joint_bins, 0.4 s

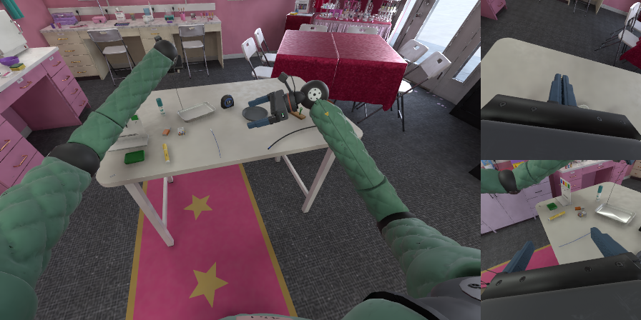R joints 30 36 -16 118 -90 71 -36, 718 -147 204, 24 89 -38, 97 -21 10, 110. L joints 69 18 -49 67 19 -69 -137, 1152 166 214, 80 12 -58, 14 -99 0, 2. Torso joints 627. Camera 145 -15 568, 69 -11 -71, -16 -99 0

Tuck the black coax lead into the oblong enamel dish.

128 128 128 128 128 128 128 255 128 129 128 129 128 128 128 0 128
